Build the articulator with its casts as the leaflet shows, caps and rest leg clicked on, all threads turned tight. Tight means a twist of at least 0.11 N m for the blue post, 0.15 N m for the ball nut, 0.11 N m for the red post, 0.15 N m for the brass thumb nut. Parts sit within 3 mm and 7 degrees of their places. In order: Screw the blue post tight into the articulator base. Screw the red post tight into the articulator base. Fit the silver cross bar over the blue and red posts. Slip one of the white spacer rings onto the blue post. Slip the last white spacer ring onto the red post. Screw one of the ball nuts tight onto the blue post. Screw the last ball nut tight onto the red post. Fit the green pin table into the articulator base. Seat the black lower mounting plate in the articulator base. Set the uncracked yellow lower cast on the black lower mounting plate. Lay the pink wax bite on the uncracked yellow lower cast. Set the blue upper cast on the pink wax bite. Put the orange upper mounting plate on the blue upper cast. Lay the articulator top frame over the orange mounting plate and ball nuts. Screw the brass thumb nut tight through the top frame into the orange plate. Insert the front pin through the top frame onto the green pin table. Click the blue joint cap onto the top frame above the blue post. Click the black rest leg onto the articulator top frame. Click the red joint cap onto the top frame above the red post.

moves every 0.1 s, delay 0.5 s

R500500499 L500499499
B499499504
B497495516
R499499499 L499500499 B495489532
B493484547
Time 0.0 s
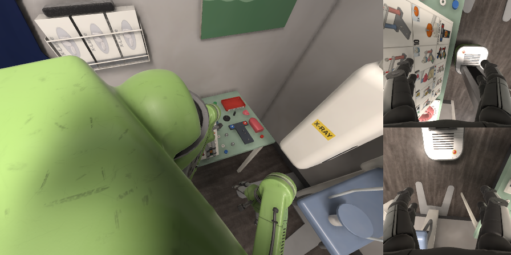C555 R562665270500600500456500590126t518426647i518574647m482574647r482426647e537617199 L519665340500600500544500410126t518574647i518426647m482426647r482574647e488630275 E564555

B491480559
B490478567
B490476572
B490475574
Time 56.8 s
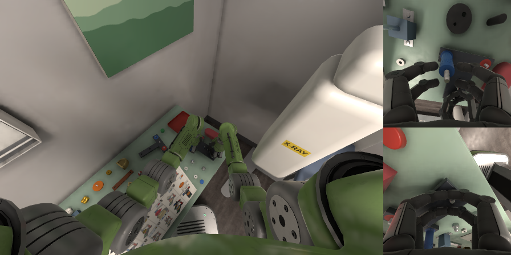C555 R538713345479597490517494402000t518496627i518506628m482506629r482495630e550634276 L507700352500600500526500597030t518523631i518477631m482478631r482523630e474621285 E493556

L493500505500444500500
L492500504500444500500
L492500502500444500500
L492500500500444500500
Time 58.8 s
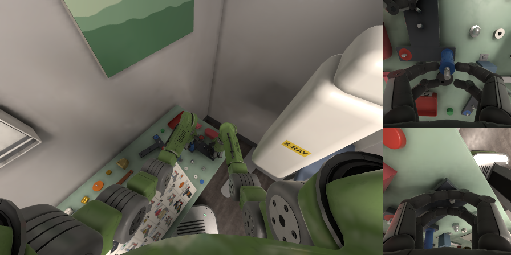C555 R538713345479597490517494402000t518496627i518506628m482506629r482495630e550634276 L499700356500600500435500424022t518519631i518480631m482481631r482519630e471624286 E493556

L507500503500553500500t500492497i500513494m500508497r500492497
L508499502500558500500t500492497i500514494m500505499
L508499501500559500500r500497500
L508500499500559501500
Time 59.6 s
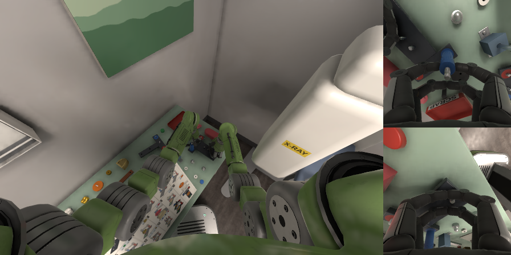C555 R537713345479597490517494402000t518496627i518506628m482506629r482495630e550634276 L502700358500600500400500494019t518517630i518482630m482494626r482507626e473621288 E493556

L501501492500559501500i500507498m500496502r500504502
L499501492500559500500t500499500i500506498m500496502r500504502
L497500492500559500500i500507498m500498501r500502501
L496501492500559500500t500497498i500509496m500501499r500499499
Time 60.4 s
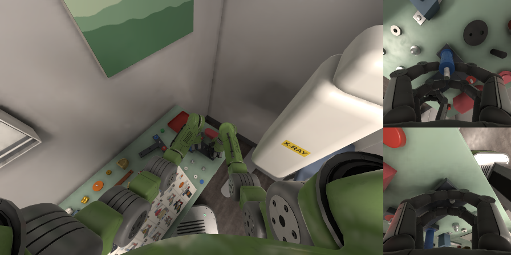C555 R537713345479597490517494402000t518496627i518506628m482506629r482495630e549634276 L507700353500600500507500600020t518518630i518481631m482489629r482511629e474622285 E493556

L491500498500559500500i500513493m500502499r500498499
L491500500500559501500t500493497i500512494m500501500r500499500
L491500502500558501500t500494497i500510495m500499501r500501501
L491500503500558500500t500495498i500508496m500498502r500502501
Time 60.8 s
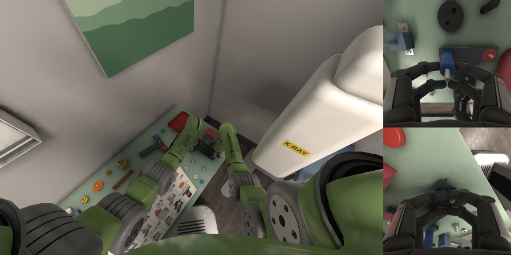C555 R537713345479597490517494402000t518496627i518506628m482506629r482495630e550634276 L505700350500600500580500561019t518518630i518483631m482493626r482507626e472622282 E493556

L492500505500559500500t500496499i500507497m500497502r500503502
L493500506500559501500t500496499i500506498m500496502r500503502
L495500505500546501500r500503501
L498501503500523500500t500497498i500506497
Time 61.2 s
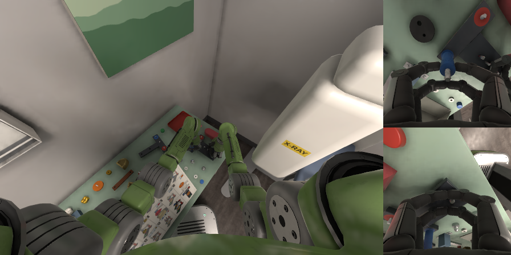C555 R537713345479597490517494402000t518496627i518506628m482506629r482495630e550634276 L502700349500600500598500480019t518518630i518483631m482494626r482507626e470621281 E493556

Lt500496498i500507497m500500499
Lt500494497i500510495m500503498r500497498
Lt500491496i500513493m500507496r500493496
Lt500496498i500507497m500503499r500497499
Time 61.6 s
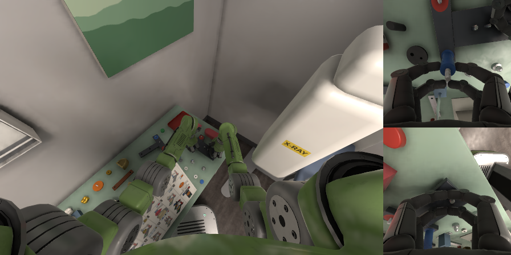C555 R537713345479597490517494402000t518496627i518506628m482506629r482495630e550634276 L499700351500600501552500414020t518519631i518482631m482490628r482510629e470619282 E493556

L500500499500498500500t500501500i500500501m500497501r500503501
L501500498500484500500i500499500m500495502r500505502
L503500495499462500500t500502500i500498500m500495502r500505502
L506500494500447500500t500502500i500497500m500496501r500504501
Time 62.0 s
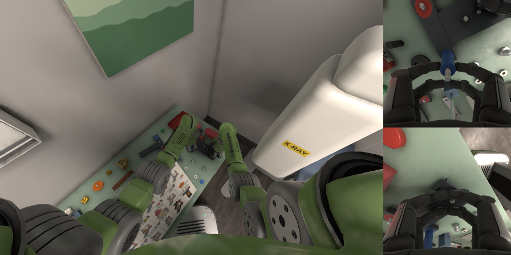C555 R537713345479597490517494402000t518496627i518506628m482506629r482495630e550634276 L498700352500600501542500409020t518519630i518483631m482491627r482510628e470619282 E493556

L508500495500442500500t500503500i500497500m500496501r500504501
L509500496500441500500t500505500i500496500m500491501r500508501
L509500498500441500500t500502500i500497499m500491501r500508501
L509500500500440500500t500499500m500493501r500507501
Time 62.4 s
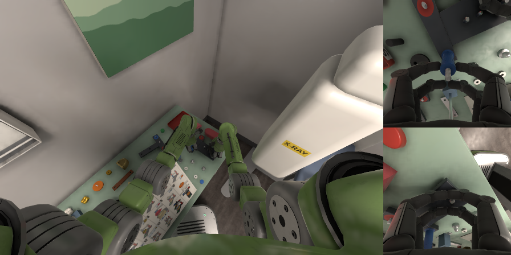C555 R537713345479597490517494402000t518496627i518506628m482506629r482495630e550634276 L499700351500600500556500417023t518520631i518482632m482490628r482511628e470620282 E493556

L509500502500441500500t500498500m500496501
L509500504500441500500r500502501
L508500506500441500500
L506500507500441500500
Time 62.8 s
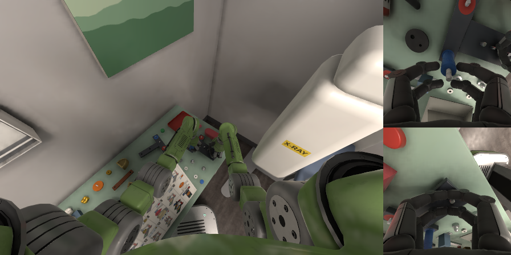C555 R538713345479597490517494402000t518496627i518506628m482506629r482495630e550634276 L502700349500600500599500486031t518525631i518478631m482483629r482517629e471622280 E493556

L504500508501440500500
L503499508501440500500
L501500508500441499500
L498500509500441499500
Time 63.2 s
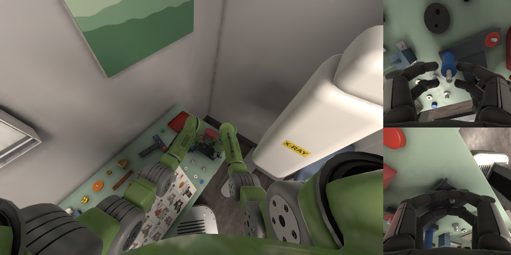C555 R538713345479597490517494402000t518496627i518506628m482506629r482495630e550634276 L505700350500600500576500565030t518523631i518477631m482478630r482523630e473622283 E493556

L496500509500441500500
L495500508500441500500
L494500506500441500500
L492500504500440500500
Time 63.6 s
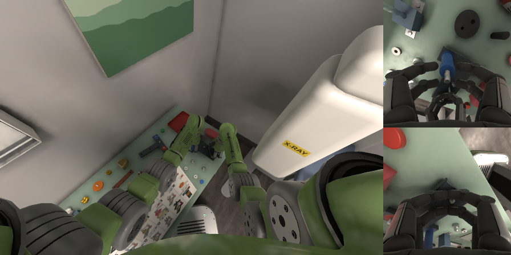C555 R538713345479597490517494402000t518496627i518506628m482506629r482495630e550634276 L507700353500600500500500600030t518523631i518477631m482478630r482523631e474621286 E493556

L491500502500440500500
L491500501500441500500
L491500499500442500500
L492500498500441500500
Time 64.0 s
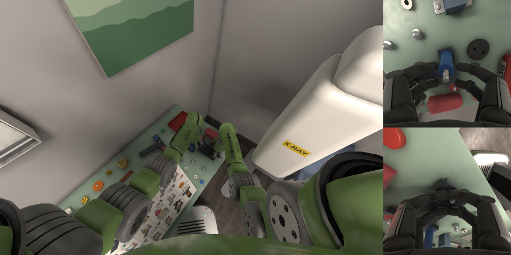C555 R538713345479597490517494402000t518496627i518506628m482506629r482495630e550634276 L505700357500600500425500566030t518523631i518477631m482478630r482523631e474620289 E493556

L492500495500441500500
L494500496500453500500
L498500497500476500500
L500500499
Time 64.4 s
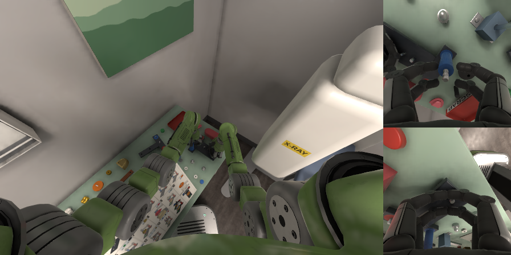C555 R538713345479597490517494402000t518496627i518506628m482506629r482495630e550634276 L502700358500600500401500486030t518523631i518477631m482478630r482523631e472622288 E493556

hold
hold
L501500501500502500500t500494500i500505500m500504500r500495500
L502500501500503500500
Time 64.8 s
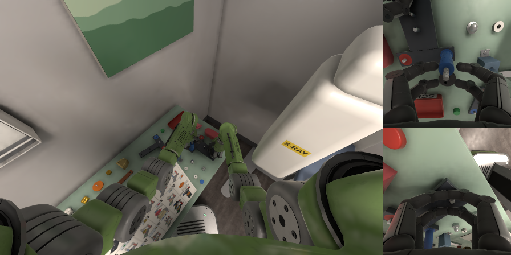C555 R538713345479597490517494402000t518496627i518506628m482506629r482495630e550634276 L499700356500600500436500423030t518523631i518477631m482478630r482523631e470624286 E493556

L502500501500504500500i500505500m500504500r500495500
L501500501500505500500t500502500i500505500m500504500r500495500
L501500501500504500500i500500499m500504501
L501501501500507500500t500498498i500504497m500503498r500496498
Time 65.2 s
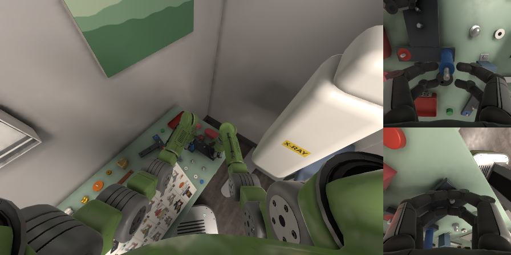C555 R538713345479597490517494402000t518496627i518506628m482506629r482495630e550634276 L499700356500600500437500422030t518523631i518477631m482478630r482523631e471624286 E493556

L503501502500526500500t500494497i500509495m500507496r500493496
L506500503500546500500t500492496i500513494m500509494r500490494
L508499503500556500500i500512495r500493496
L509499502500558500500t500491497i500514495m500507498r500494498
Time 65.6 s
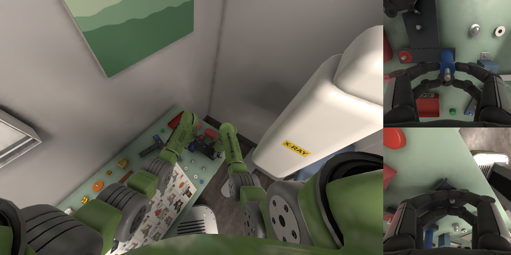C555 R538713345479597490517494402000t518496627i518506628m482506629r482495630e550634276 L499700357500600500432500426023t518520631i518481631m482483630r482516631e471624287 E493556

L509499500500559500500m500504500
L508500498500559500500i500514494
L507500496500559500500
L506500495500559500500t500494497i500511495m500499501r500500501
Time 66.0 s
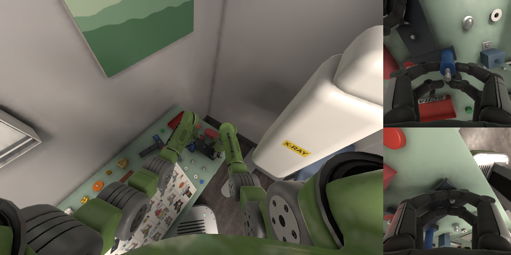C555 R538713345479597490517494402000t518496627i518506628m482506629r482495630e550634276 L501700358500600500407500464020t518518630i518483630m482490626r482508626e472622288 E493556

L505501494500559500500t500496497i500509496m500497501r500502501
L503501493500559500500t500497498i500507497m500496502r500504502
L501501491500559500500t500498499i500506498m500496502r500504502
L500500491500558500500m500496502r500504502
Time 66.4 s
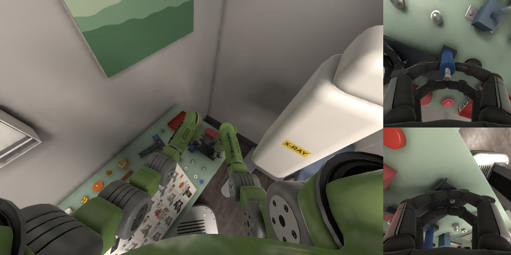C555 R537713345479597490517494402000t518496627i518506628m482506629r482495630e550634276 L505700357500600500411500546019t518518631i518483631m482493626r482506626e474620289 E493556

L498501492500558500500i500507497m500499500r500501500
L496501492500559500500t500495497i500510495m500502498r500498498
L494501493500559500500t500493497i500513494m500506497r500494497e495500492
L493500494500559500500t500492496i500515493m500507497r500493497e495499493
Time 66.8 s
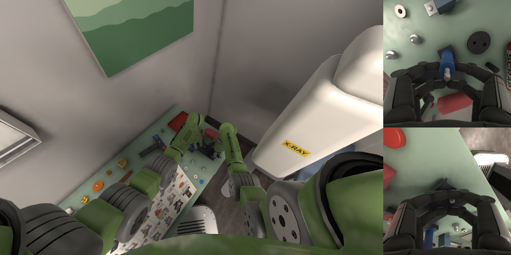C555 R537713345479597490517494402000t518496627i518506628m482506629r482495630e549634276 L507700355500600500476500597020t518518631i518482631m482490628r482509628e474621287 E493556

L492500495500559500500t500491496
L491500497500559500500t500492496i500513494
L491500499500558500500t500493497i500511495m500501500r500500499
L491500500500558500500t500494497i500509496m500498501r500502501
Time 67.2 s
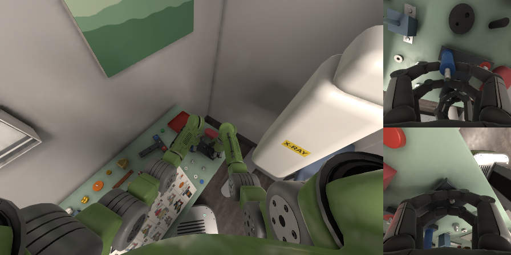C555 R537713345479597490517494402000t518496627i518506628m482506629r482495630e550634276 L506700351500600500557500582020t518518631i518483630m482489628r482510628e473622283 E493556

L492500502500559501500t500496498i500507497m500496502r500504502
L492501504500559501500t500497498i500506497m500495502r500504502
L493501505500559500500t500497499i500505498m500496502r500504502
L495500506500555500500i500506498m500498501r500502501
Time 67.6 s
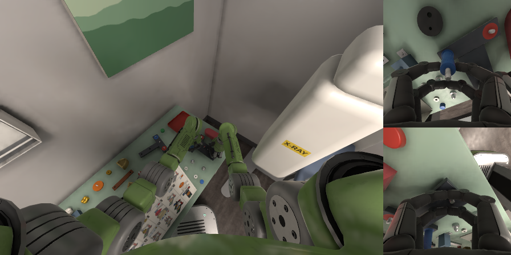C555 R537713345479597490517494402000t518496627i518506628m482506629r482495630e550634276 L503700349500600500599500512019t518518631i518483631m482493626r482506626e471622281 E493556

L498500504500535500500t500494498i500510496m500502499r500498499
Lt500492496i500514493m500507496r500493496
L500500499500502501500t500491495i500515492r500492495
Lr500495497
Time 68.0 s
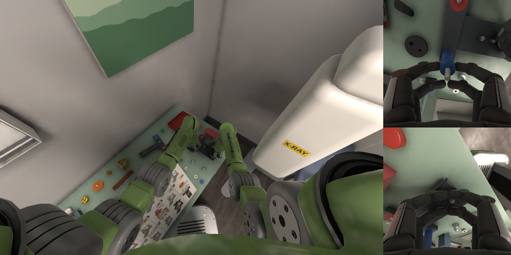C555 R538713345479597490517494402000t518496627i518506628m482506629r482495630e550634276 L500700351500600500575500434020t518519631i518483631m482489628r482510628e470620282 E493556

Lt500493497i500513494m500501500r500499500
Lt500495498i500509496r500500501
L501500500500499500500t500498499i500503499m500501500r500499500
L501501499500493500500t500500499i500499500m500500499r500500499
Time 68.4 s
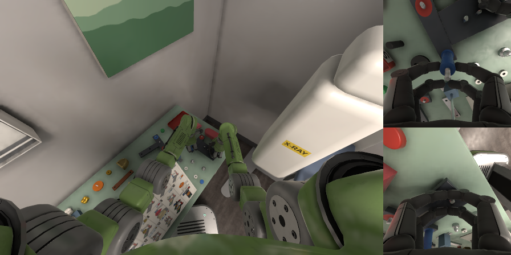C555 R538713345479597490517494402000t518496627i518506628m482506629r482495630e550634276 L499700352500600500541500409019t518518631i518483631m482492627r482507627e470619282 E493556

L503501497500474500500t500501500m500499500r500501499
L505500495500454500500t500502500i500499500m500498500r500502500
L507500495500443500500t500503500i500498500m500497500r500503500
L508500495500441499500t500506500i500495500m500492501r500508501
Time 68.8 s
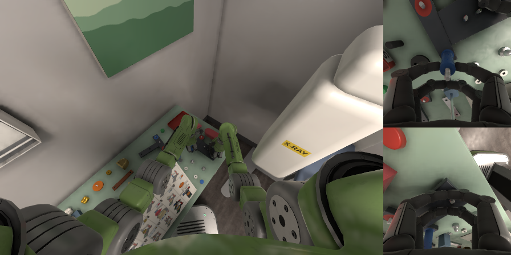C555 R538713345479597490517494402000t518496627i518506628m482506629r482495630e550634276 L498700352500600500542500409020t518518631i518482631m482492627r482506627e470619283 E493556

L509500497500441499500i500494500m500489503r500512503
L509500499500441500500t500501499i500498499m500490503r500511503
L509500502500441500500t500498500m500493503r500508503
L509500502500440500500t500498500r500505502
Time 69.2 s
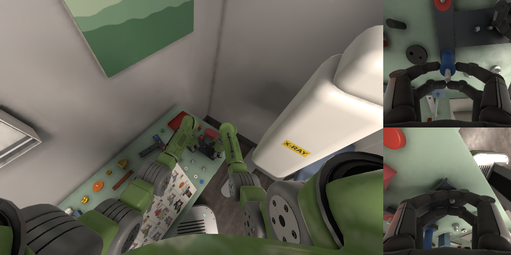C555 R538713345479597490517494402000t518496627i518506628m482506629r482495630e550634276 L500700350500600500584500445025t518521631i518480631m482491627r482508626e470621281 E493556

L508500504500440500500i500501500m500498501
L507499506500441500500
L505500507500441500500m500499500
L503500508500441500500
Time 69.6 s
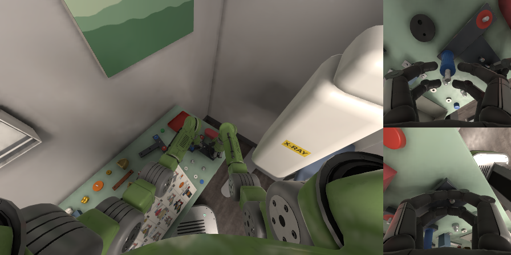C555 R538713345479597490517494402000t518496627i518506628m482506629r482495630e550634276 L504700350500600500596500527032t518524630i518476631m482480630r482520629e472622281 E493556

L501500509500441500500
L499500509500441500500
L498500509500441500500
L496500508501441500500
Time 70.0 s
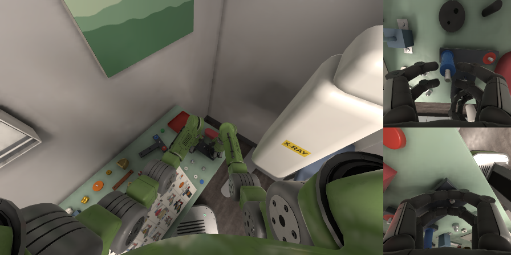C555 R538713345479597490517494402000t518496627i518506628m482506629r482495630e550634276 L507700352500600500542500591030t518523631i518477630m482478630r482522630e474622284 E493556

L494500507501440500500
L493500505500441500500
L492499504500441500500
L491500502500441500500
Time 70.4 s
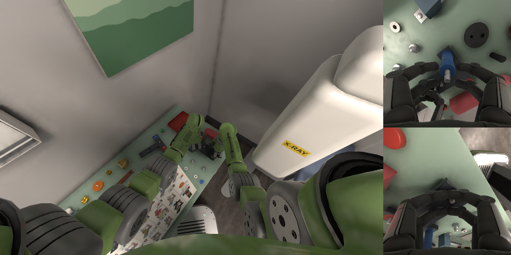C555 R538713345479597490517494402000t518496627i518506628m482506629r482495630e550634276 L507700355500600500459500591030t518523631i518477630m482478630r482522630e475620288 E493556

L491500500500440500500
L491501498500441500500
L492500496500441500500
L493500495500445500500
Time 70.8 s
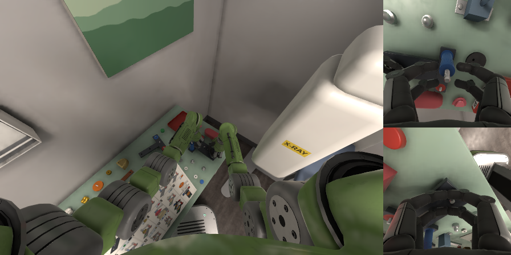C555 R538713345479597490517494402000t518496627i518506628m482506629r482495630e550634276 L504700358500600500404500529030t518523631i518477630m482478630r482522630e474620289 E493556

L496500497500464500500
hold
L500500500500498500500
hold
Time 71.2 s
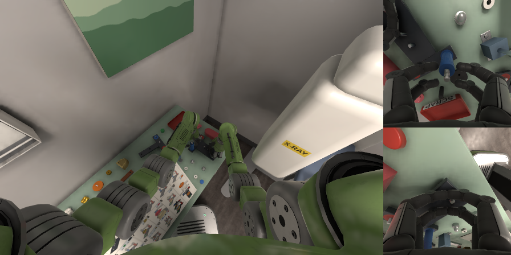C555 R538713345479597490517494402000t518496627i518506628m482506629r482495630e550634276 L500700357500600500416500446030t518523631i518477630m482478630r482522630e472623287 E493556

Lt500497500i500503500m500503500r500498500
L500499501500502500500t500494500i500505500m500505500r500495500
L500499502500504500500t500495500
L500500502500504500500t500496500i500505500m500505500r500495500
